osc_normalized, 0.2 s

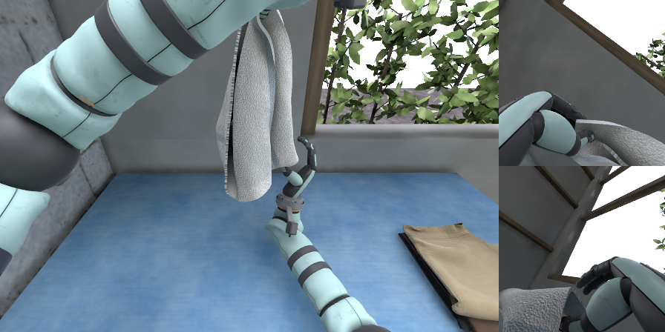R 610 -93 1135, 14 43 89, 42 -84 34, 43, tips 13 12 105, 18 67 105, 3 68 106. L 568 -16 1386, 74 6 -67, -66 -6 -75, 0, tips 15 -37 103, 18 -48 105, 6 -48 104. Base. Head 0 26. Camera 155 0 1387, 84 0 -55, 0 -100 0

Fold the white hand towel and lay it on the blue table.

[0.012, 0.020, 0.044, 0.038, -0.069, 0.026, -0.14, 0.000, -0.012, 0.000, 0.000, 0.000, 0.000, 0.000, 0.000, 0.000, 0.000, 0.000, 0.000, 0.000, 0.000, 0.000, 1.00, 0.000, 0.000, 0.000, 0.000, 0.000, 0.000, 0.000, 0.000, 0.000, 0.000, 0.000, 0.000, 0.000, 0.000]
